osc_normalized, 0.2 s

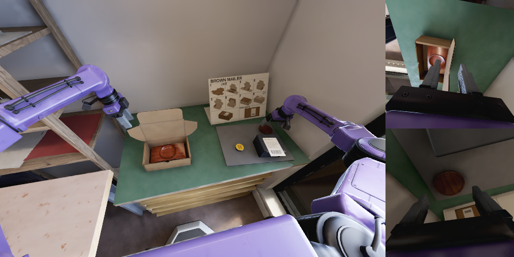R 566 -599 84, 27 -6 -96, 20 98 0, 94. L 587 188 245, -1 -17 -99, 100 -4 0, 40. Base. Head -11 49. Camera 128 -16 664, 65 -13 -75, -20 -98 0

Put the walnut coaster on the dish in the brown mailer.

[0.000, 0.000, 0.000, 0.000, 0.000, 0.000, -1.00, 0.000, 0.000, 0.000, 0.000, 0.000, 0.000, 0.15, 0.000, 0.000, 0.000, 0.000, 0.000]
